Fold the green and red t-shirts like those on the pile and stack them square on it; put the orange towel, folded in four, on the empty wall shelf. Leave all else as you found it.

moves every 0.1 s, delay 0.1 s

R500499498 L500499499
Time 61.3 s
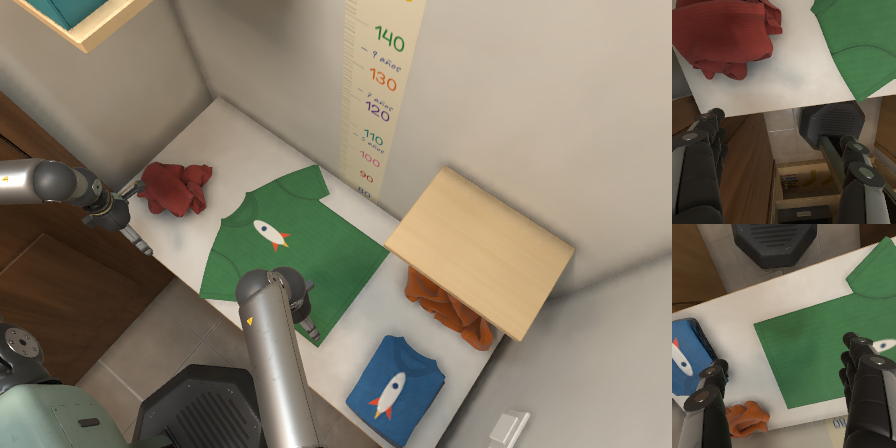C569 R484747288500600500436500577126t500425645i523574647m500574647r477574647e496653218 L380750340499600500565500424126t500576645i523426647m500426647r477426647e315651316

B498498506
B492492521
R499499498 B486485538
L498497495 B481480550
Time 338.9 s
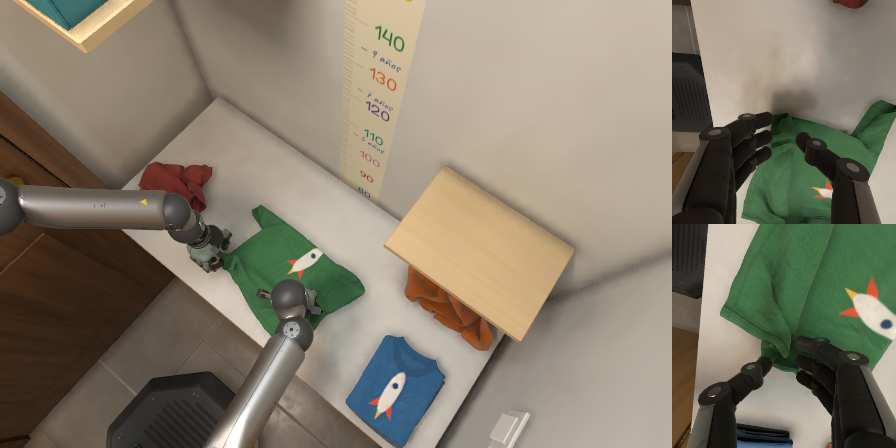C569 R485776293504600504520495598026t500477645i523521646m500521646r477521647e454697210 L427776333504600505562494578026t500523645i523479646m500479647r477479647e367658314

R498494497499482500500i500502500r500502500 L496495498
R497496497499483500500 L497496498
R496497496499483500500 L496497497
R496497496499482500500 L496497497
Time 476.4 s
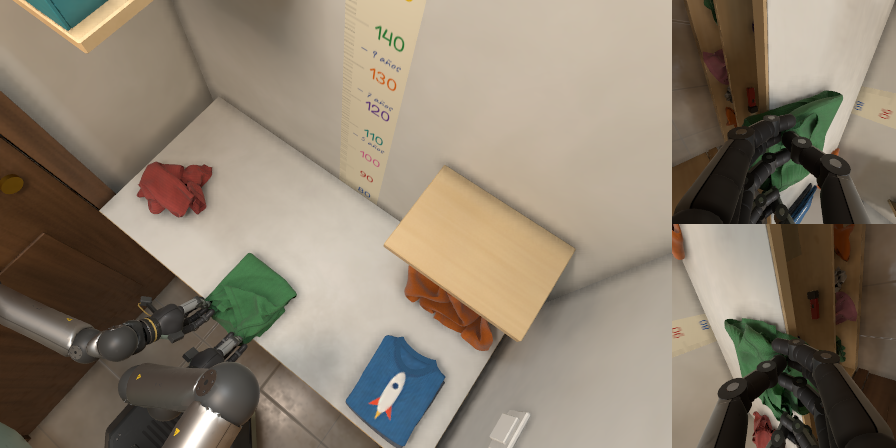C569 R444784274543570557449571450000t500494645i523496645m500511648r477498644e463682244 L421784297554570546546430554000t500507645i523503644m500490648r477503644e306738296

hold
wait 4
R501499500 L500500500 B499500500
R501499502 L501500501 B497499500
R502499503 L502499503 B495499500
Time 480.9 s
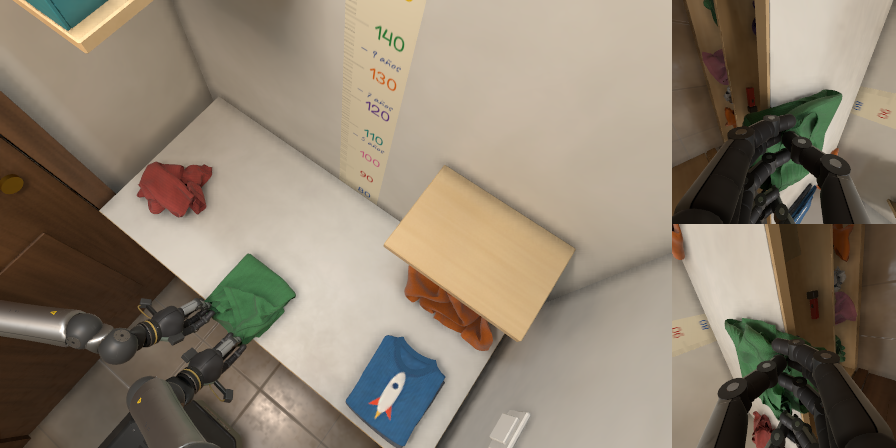C569 R444784274543571557449570450000t500494645i523496645m500511648r477498644e458673216 L420784296554570547545429554000t500507645i523503644m500490648r477503644e303726285

L500499498e513475518
L500499498499501500500e514473517
Le515474515
L500500498e517474513
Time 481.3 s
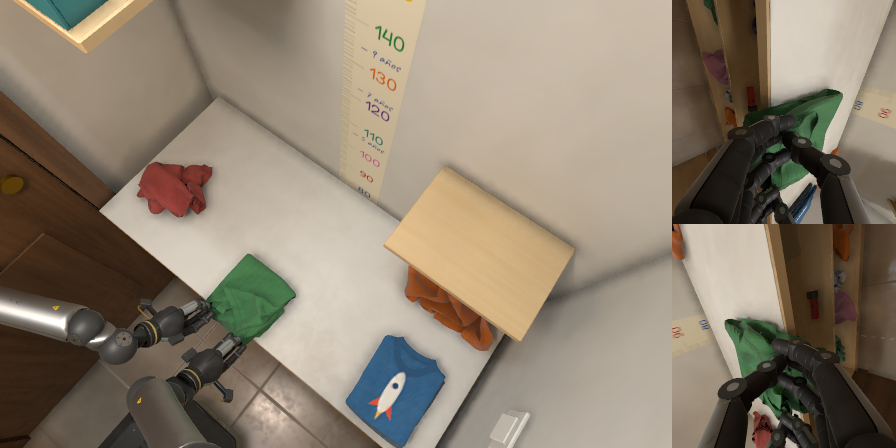C569 R444784274543571556449570450000t500494645i523496645m500511648r477498644e458673216 L420784296554570546546429554000t500507645i523503644m500490648r477503644e308714293

Le518474512
Le520473511
Le521473509
Le520475507
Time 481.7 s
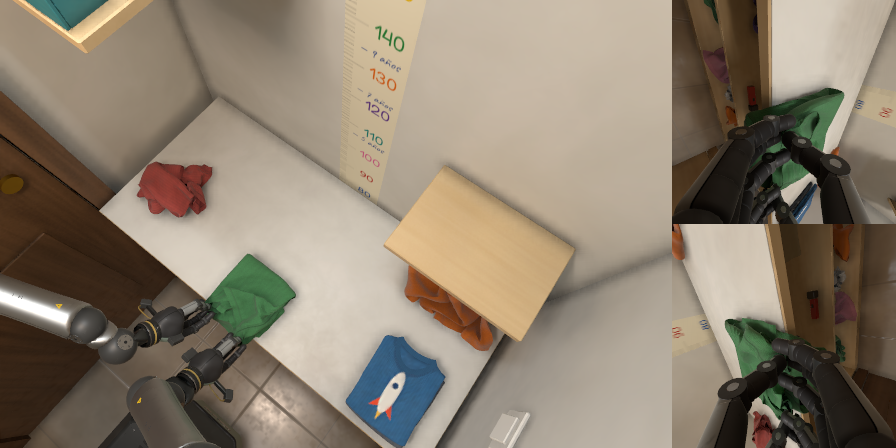C569 R444784274543571556449570450000t500494645i523496645m500511648r477498644e458673216 L420784296554570546546429554000t500507645i523503644m500490648r477503644e315702299

hold
L499500498500500501500
hold
L500499499
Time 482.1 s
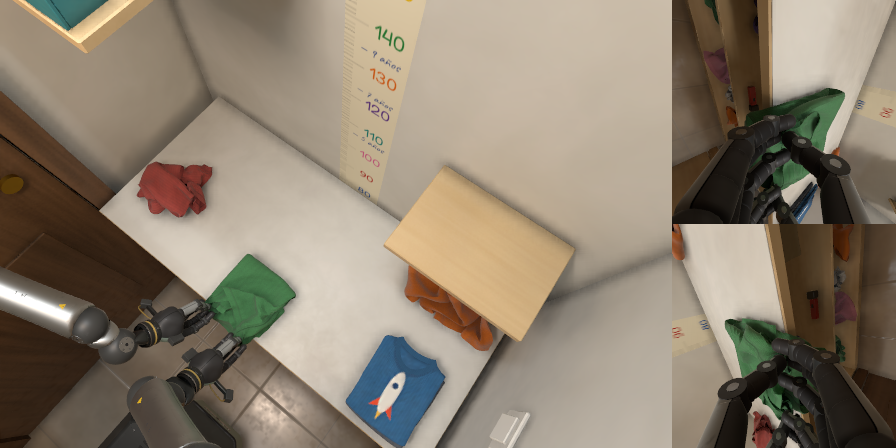C569 R444784274543571557449570451000t500494645i523496645m500511648r477498644e458673216 L420784296554571546546430554000t500507645i523503644m500490648r477503644e320696301

hold
hold
hold
R499501498e502504499 L499500498500500499500
R498502497501500500500e505509496 L498502497
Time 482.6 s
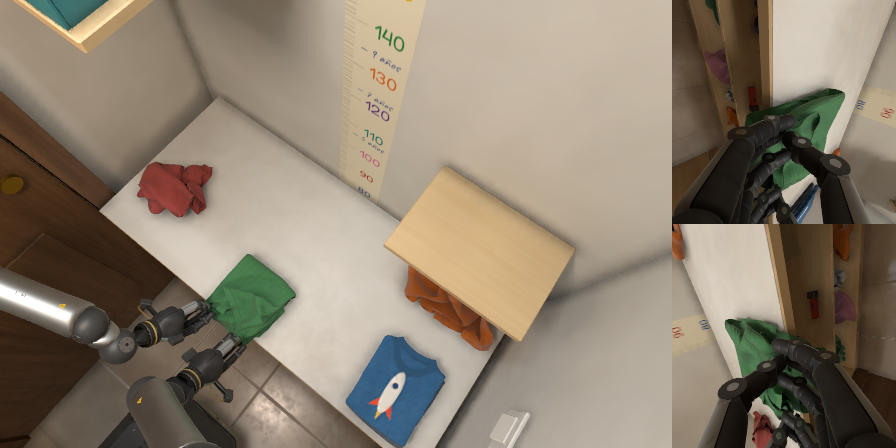C569 R444784274543571557449570451000t500494645i523496645m500511648r477498644e458673216 L420784296554571546546430554000t500507645i523503644m500490648r477503644e320696301

R497504495502500500500e507513495 L496504495500501498500
R496505494502499500500e506512495 L496506493501501498500
R497506494502499500500e505512495 L495506494501501498500
R497506494503500500500e504513496 L495506494500501497500e500500500
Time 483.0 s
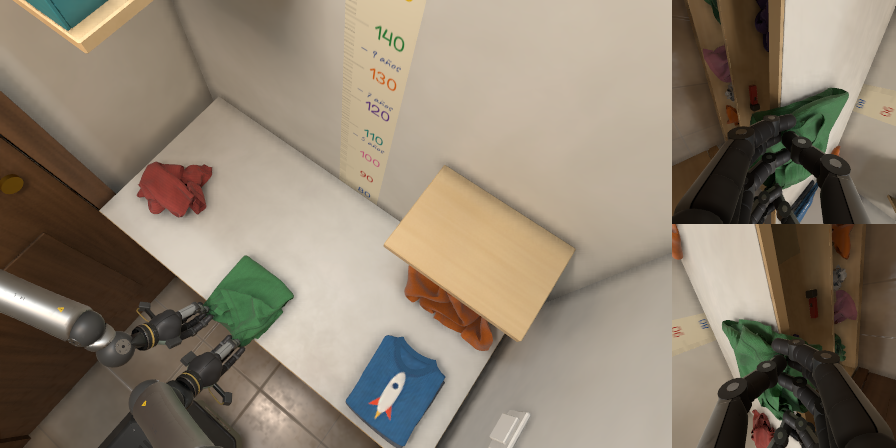C569 R443786272542569558450572452000t500494645i523496645m500511648r477498644e460677214 L419786294556569546545428553000t500507645i523504644m500490648r477503644e319696301

R497505495e504513495 L495505495
R498502497501500499500t500510495e504511495 L498502497
R499501497t500506497i500503501m500492497r500503501e505508496 L498502497500500499500t500493497i500497501m500508497r500497501
Rt500503498i500506501r500505501e505505496 Lt500497498i500494501m500507497r500495501
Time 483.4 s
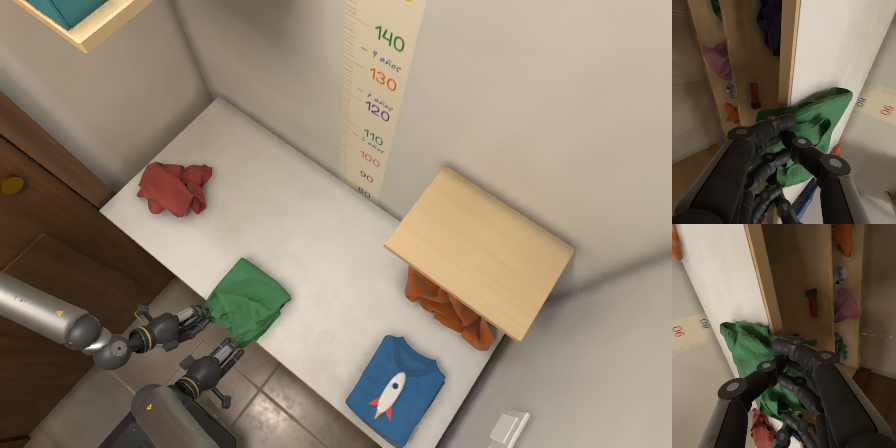C569 R442788271543568560450573453000t500494645i523496645m500511648r477498644e462683212 L417788293558568545543427553000t500507645i523504644m500490648r477503644e319696301

R498499498t500496500i500512502m500497498r500510502e506507495 L499499498t500503499i500488502m500502498r500489502
Rt500499499i500507501m500494498r500505501e506507495 L499498498t500500499i500493502m500506498r500494502
R499498498t500496500i500507501m500497498r500506501 Lt500504499i500493501m500502498r500493501
Ri500503501m500497499r500503501 L500498498t500503500m500503499r500497501
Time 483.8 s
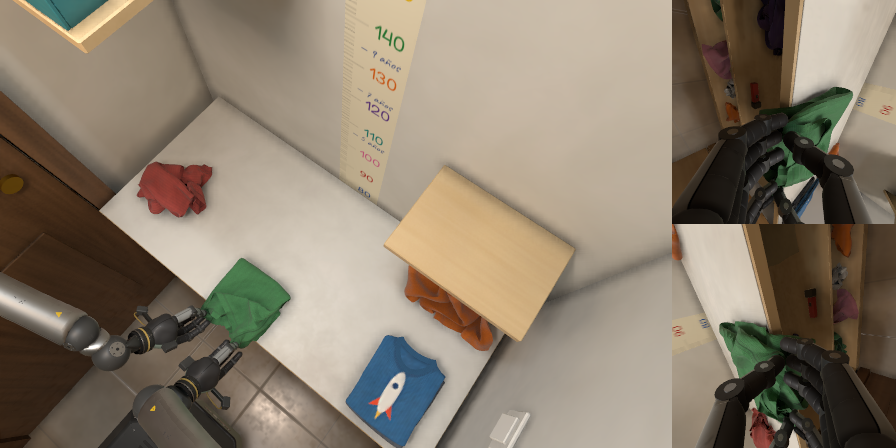C569 R441788270543568560450573453000t500492645i523506646m500509648r477505646e464686210 L417788292559567545543427553000t500508645i523494646m500490648r477494647e318696301

R499499498t500494499i500505500m500501498r500506500 Lt500506500i500494500m500499498r500494500
R499499497t500497500i500502500m500500499r500502500 L499499497t500504500i500497500m500500499r500498500
Rt500495500i500505500m500504500r500505500 Lt500505500i500495500m500495500r500495500
R499498497t500498500i500503500r500503500 L498498497t500501500i500498500m500497501r500498500
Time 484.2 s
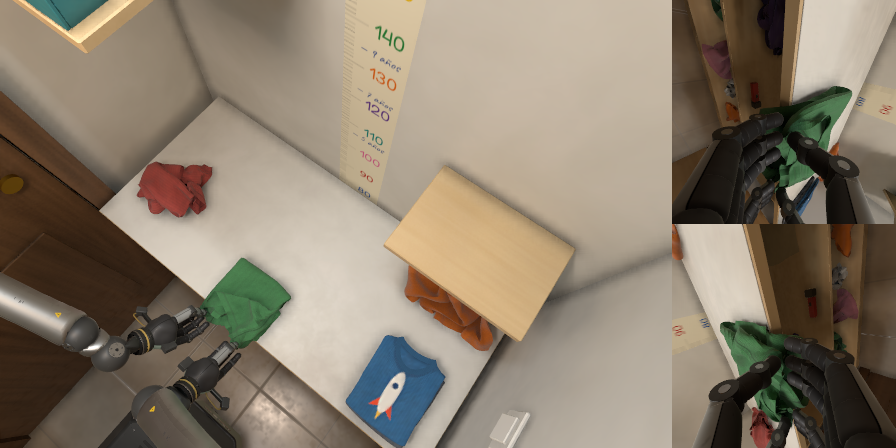C569 R441788270543568560450573453004t500487645i523510646m500509646r477510646e464687209 L417788292559567545543427553005t500513645i523490646m500491646r477490647e318696301

R497497495501500500500t500496500i500506500m500506500r500506500 L496497495t500504501i500495501m500494501r500495500
R495497493502500500500t500499500i500502500m500503500r500502500 L494496493501500499500t500501500i500498500m500497500r500497500
R493497492502500500500t500496500i500505500m500505500r500504500 L494497493501500498500t500505500i500495500m500494500r500495500
R493497492502500499500t500498500i500502500m500502500r500502500 L494498493500501498500t500501500i500499500m500499500r500499500e494503499
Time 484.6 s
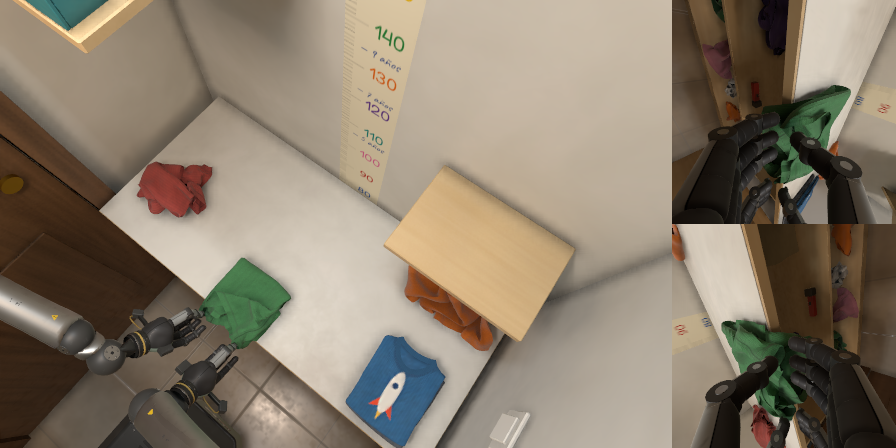C569 R439787268543567561450574454012t500484645i523514647m500514646r477514646e465688209 L415787290559566545542426553013t500516645i523486646m500486647r477486647e318696301

R495497493502500499500t500495500i500505500m500505500r500505500 L494498493500501498500t500504500i500496500m500496500r500496500e491507498
R495498494t500498500i500502500m500502500r500502500 L494498494501500498500t500501500i500498500m500499500r500498500e493507498
R496498494502499499500t500495500i500504500m500505500r500504500 L495499494501500498500t500505500i500495500m500495500r500495500e495507498
R496499495t500498500i500502500m500502500r500502500 L497499495501500497500t500501500i500499500m500499500r500499500e495507498
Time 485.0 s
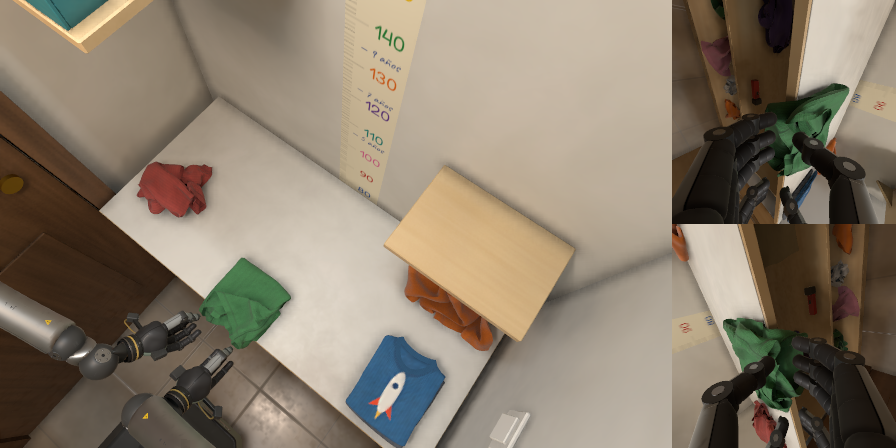C569 R437786266543565563451575456019t500481645i523518647m500518646r477518646e465691208 L412787287562565545540425552019t500519645i523483646m500483647r477482647e315698300

R497500496502500499500t500495500i500505500m500505500r500505500 L498499496t500504500i500496500m500496500r500496500e496506498
R498500497502501499500t500498500i500502500m500502500r500502500 L498500497501500498500t500501500i500499500m500499500r500499500e496508497
R499500498502500499500t500495500i500504500m500504500r500504500 L498500498502500498500t500505500i500495500m500496500r500496500e497509497
R499500498502500498500t500498500i500501500m500502500r500502500 L498501498502500498500t500501500i500499500m500499500r500499500e499509497
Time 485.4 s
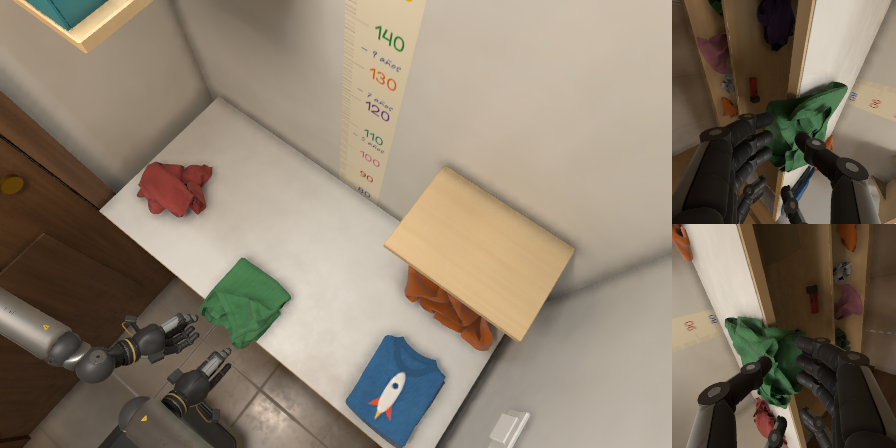C569 R436787264544562564452577458027t500477645i523522647m500522646r477522646e464694208 L412787286564562546538423551025t500522645i523480646m500480647r477479647e313701299

R499501498502500498500t500495500i500505500m500505500r500505500 L499502497502500498500t500504500i500496500m500496500r500496500e500510496
R499503498502500498500t500498500i500502500m500502500r500502500 L500502498502500498500t500501500i500499500m500499500r500499500e501511496
R500502498503500498500t500496500i500505500m500504500r500504500 L499503498502500498500t500505500i500496500m500496500r500496500e501511496
R499503498503501498500t500498500i500502500m500501500r500501500 L499504498502499498500t500501500i500499500m500499500r500499500e501512495
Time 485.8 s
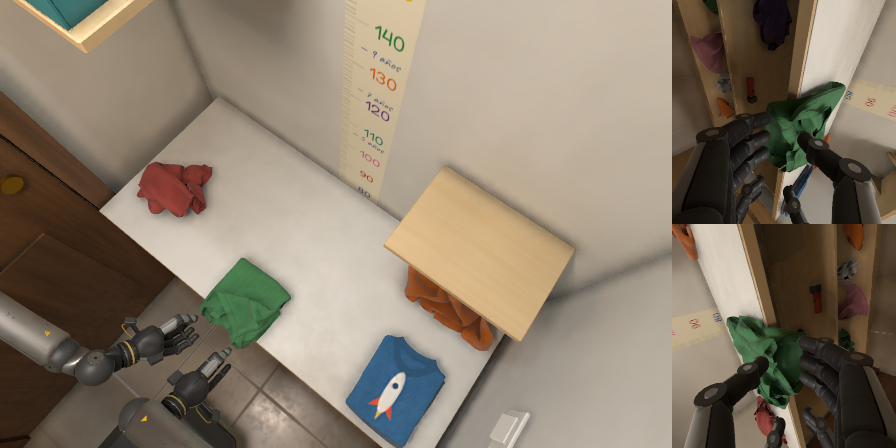C569 R436788264546559566455580460034t500473645i523525647m500525646r477525646e463697208 L411788286565559548536421549030t500525645i523476647m500477647r477477647e312705298

R499504498502501498500t500495500i500504500m500504500r500504500 L499504498502499498500t500504500i500496500m500496500r500496500e501513494
R499505498502500498500t500498500i500501500m500501500r500502500 L500504498503500498500t500501500i500499500m500499500r500499500e500514494
R499505498502500498500t500496500i500504500m500505500r500505500 L499505498503500497500t500504500i500496500m500496500r500496500e500514494
R499505498502500498500t500499500i500501500m500502500r500502500 L499506499t500501500i500499500m500499500r500499500e500512494
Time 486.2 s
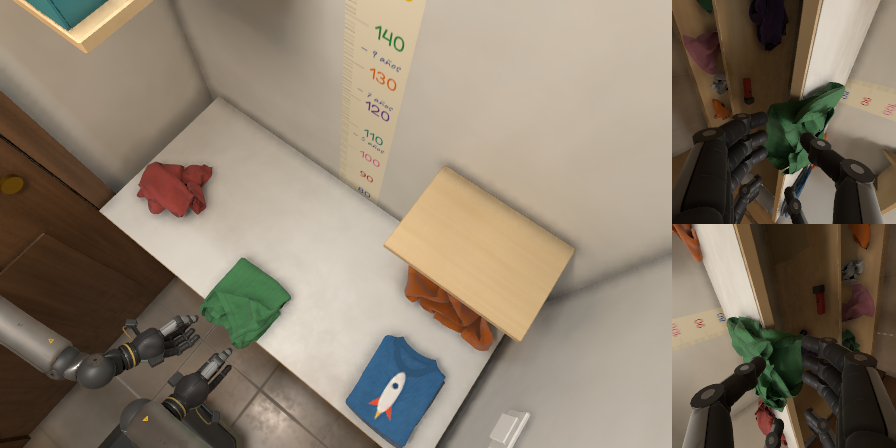C569 R436790264548555568457582463040t500470645i523528647m500528646r477528647e461701208 L411790285567555550533418546036t500528645i523474647m500474647r477474647e312710296

R500506498502500498500t500496500i500504500m500505500r500504500 L499506499502500498500t500504500i500496500m500496500r500496500e499512494
R500506498502500499500t500493500i500507500m500507500r500506500 L500505499502500498500t500507500i500494500m500494500r500494500e500513493
R500503499502500499500t500490500i500510500m500510500r500510500 L500504498t500510500i500491500m500490500r500491500
Rt500488500i500512500m500511500r500511500 Lt500512500i500489500m500489500r500489500
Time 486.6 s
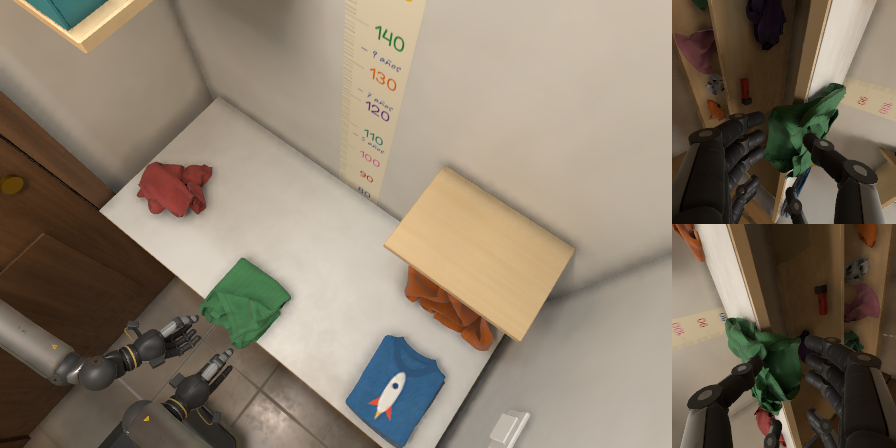C569 R436793264549552570459584466051t500465645i523534647m500534647r477534647e459703208 L411793285568552551531416545046t500532645i523469647m500469647r477469647e311716293

R499500498t500487500i500512500m500511500r500512500 L500499498501500500500t500512500i500488500m500488500r500488500
Rt500487500i500512500m500511500r500512500 Lt500513500i500488500m500488500r500488500
Rr500508500 L500499499t500512500i500489500m500489500r500489500
hold
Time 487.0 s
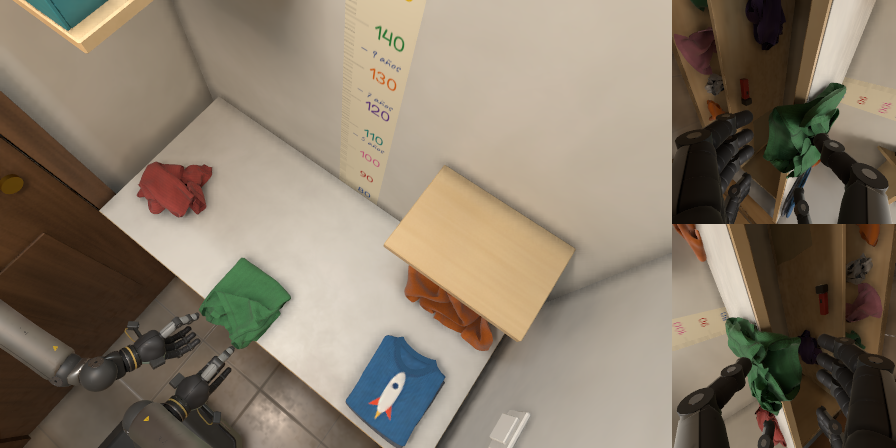C569 R436793264549552570459585466078t500452645i523548647m500547647r477548647e459704208 L411793285568552552531416544073t500546645i523455647m500455647r477455647e312717292

hold
hold
L500499500
hold
hold
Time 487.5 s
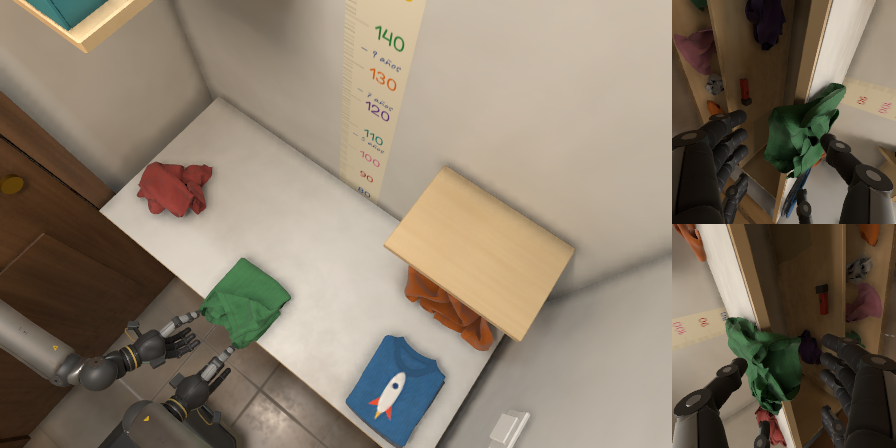C569 R436793264549552570459585466084t500448645i523550647m500550647r477550647e459704208 L411793286568552552531416544084t500552645i523450647m500450647r477450647e312716293

hold
R501499500t500497500i500503500m500503500r500503500 L502500499t500503500i500497500m500497500r500497500
R502500501t500499500i500501500m500502500r500502500 L503500501t500502500i500498500m500498500r500498500e497503498
R502500502t500496500i500504500m500505500r500505500 L503500501t500505500i500495500m500495500r500495500e496503498
R503500502t500499500i500501500m500501500r500501500 L502500501t500501500i500499500m500499500r500498500
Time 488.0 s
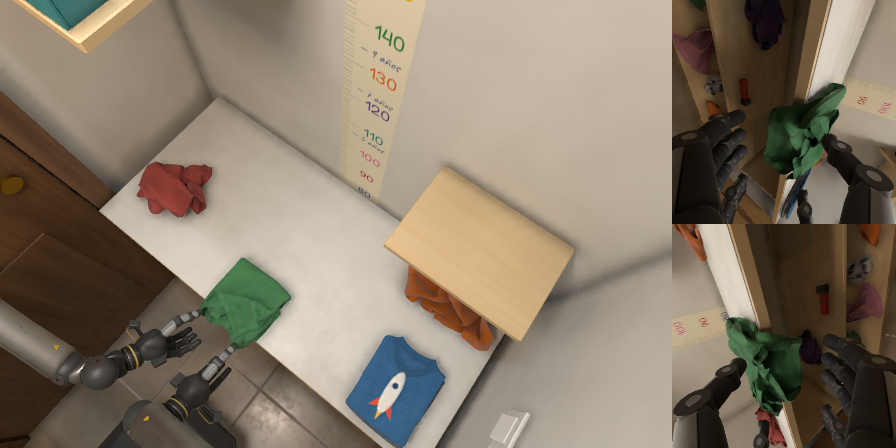C569 R436793265549552570459585466087t500447645i523552647m500551647r477552647e458703209 L412793286568552552531416544088t500554645i523448647m500448647r477448647e311717292

R503500502t500496500i500504500m500504500r500504500 L502500501t500504500i500496500m500496500r500496500
R503500502t500499500i500501500m500501500r500501500 L503500502t500501499i500499499m500499499r500499499
R502500502t500495500i500504500m500504500r500504500 L503501502t500505499i500495499m500495499r500496499
R502500502t500498500i500501500m500501500r500501500 L503500501t500502500i500499500m500499500r500499500
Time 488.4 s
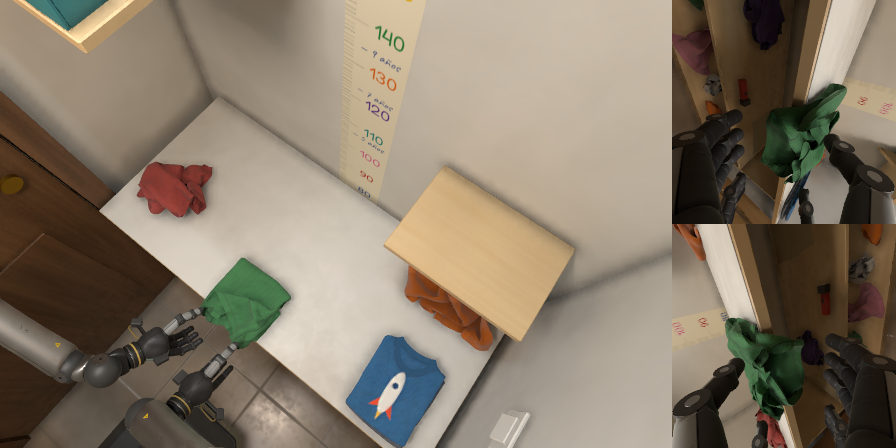C569 R437794266549552570459585466092t500444645i523555647m500555647r477555647e457700211 L413794287568552552531416544093t500556645i523445647m500445647r477445647e311717292

R503500502t500495500i500504500m500504500r500504500 L503500501t500505500i500496500m500496500r500496500
R503500502t500499500i500501500m500501500r500501500 L503500501t500501500i500500501m500500501r500499500
R502500501t500496500i500504500m500504500r500504500 L502500501t500503500i500497500m500497500r500497500
R502500502t500499500i500501500m500501500r500501500 L502500501t500501500i500499500m500499500r500499500
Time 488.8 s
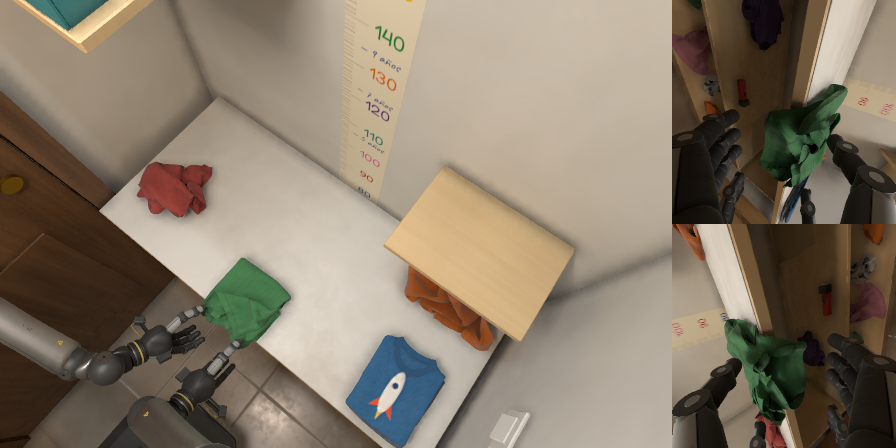C569 R439794268549552570459585466098t500441645i523557647m500557647r477557647e456698213 L414794289568552552531416544100t500560645i523442647m500442647r477442647e312717292

R503500502t500495500i500504500m500504500r500504500 L503500501t500504500i500496500m500496500r500496500
R503500502t500498500i500501500m500501500r500501500 L503500501t500501500i500499500m500499500r500499500
R502500502t500495500i500505500m500505500r500504500 L503500502t500504500i500496500m500496500r500496500
R502500502t500499499i500502499m500502499r500502499 L503500502t500501500i500499500m500499500r500499500
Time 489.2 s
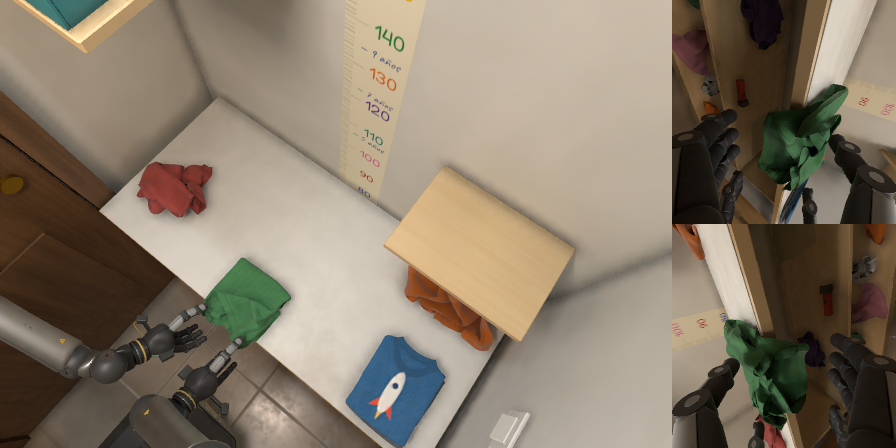C569 R440794269549552570459585466104t500438645i523560647m500560647r477560647e455696214 L415795290568552552531416544105t500562645i523439647m500439647r477439647e312717292

R503500501t500496499i500504499m500504499r500505499 L503500501t500505500i500496500m500496500r500496500
R503500502t500493500i500506500m500506500r500507500 L503500501t500507500i500493500m500493500r500493500
R503500504i500509500m500509500r500509500 L504500503t500508501i500490500m500490500r500490500
R505499506t500492500i500508500r500508500 L505499505t500509500i500492500m500492500r500492500
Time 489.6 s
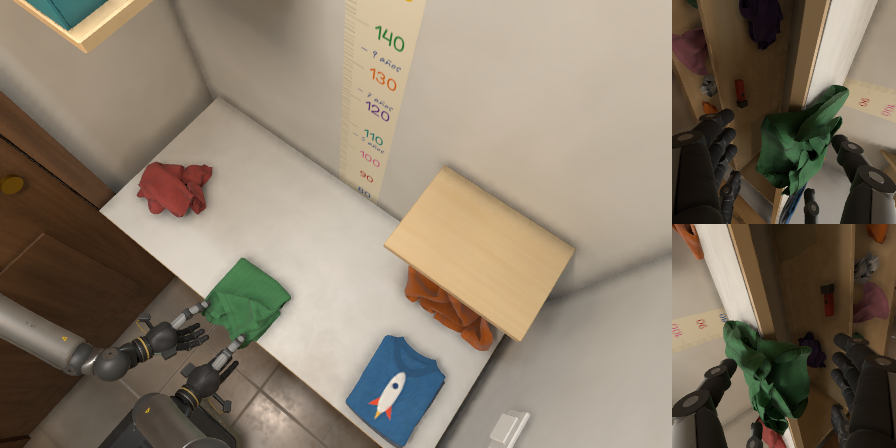C569 R441795270549552570459585466113t500434645i523565647m500565646r477565646e454694215 L417795291568552552531416544114t500567645i523435647m500435647r477435647e313717292

R508499509t500494500i500505500m500505500e499490504 L508499509
R510499511e502491501 L510499512
R511499512e504493499 L511499513t500501500
R511499513e504494499 L511499512
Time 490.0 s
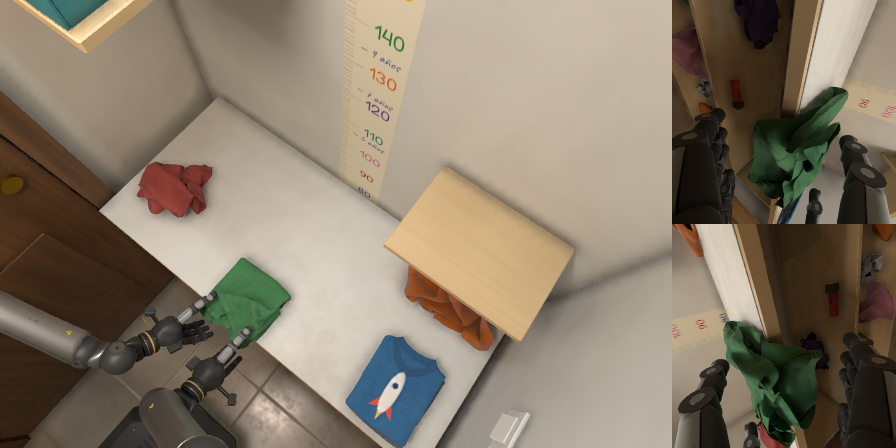C569 R444795275550552570459585466126t500426645i523574647m500573646r477573646e454691216 L420795295568552552531416544126t500575645i523427647m500427647r477427647e314716293

R511499513e504496498 L512498513
R511499512e505496498 L511499512
R509499510e504498498 L508499510
R506498507e503498499 L506499506
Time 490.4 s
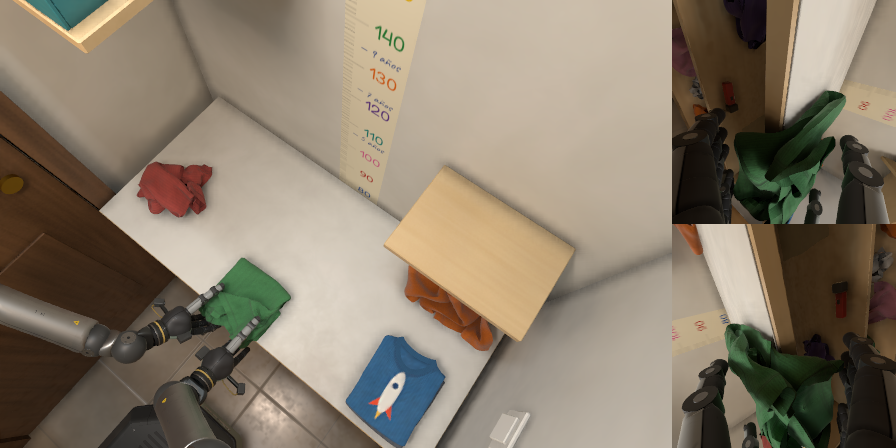C569 R449795281550552570459585466126t500425645i523574647m500573646r477574646e456690215 L425795301568552552531416544126t500576645i523427647m500427647r477427647e316715293

R503498503 L503499502
L501498500
hold
hold
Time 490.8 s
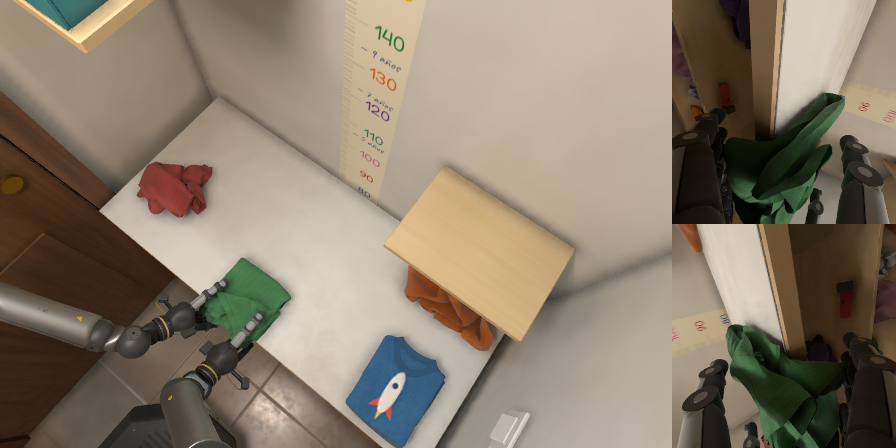C569 R451795283549552570459585466126t500425645i523574647m500573646r477573646e457689215 L426795303568552552531416544126t500576645i523427647m500427647r477427647e316715294

hold
hold
R500500498
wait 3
R500498498t500503500i500497500m500497500r500497500 L499498498t500497500i500503500m500503500r500502500
R499496497t500504502i500498501m500498501r500498501e505501496 L499496497t500497501i500502500m500501500r500501500
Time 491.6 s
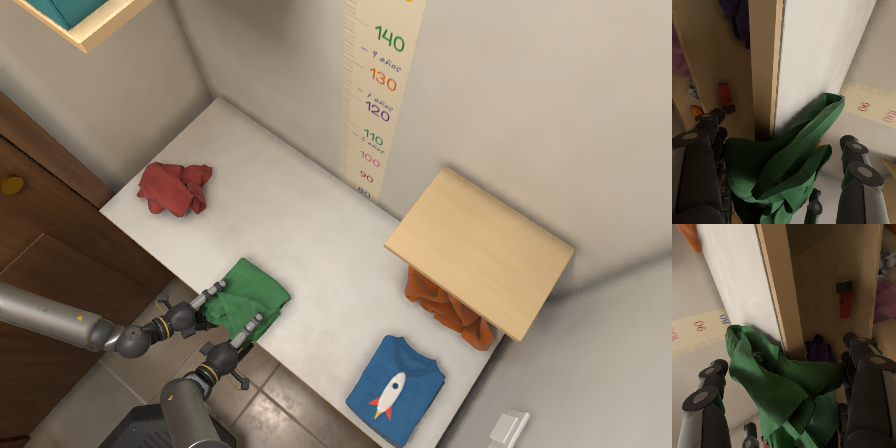C569 R451795283549552570459585466126t500425645i523574647m500573646r477573646e457689215 L426795303568552552531416544126t500576645i523427647m500427647r477427647e316715294

R499495497t500501500i500499500m500499500r500499500e508502494 L499496497t500499500i500501500
R499496498t500503500i500497500m500497500r500496500e505502496 L499496498t500498500i500502500m500502500r500503500
R499496498500500500500t500503499m500496500 L499496498t500497500i500504500m500504500r500504500
R498496498i500497500m500496500r500496500 L499496498t500495500r500504500
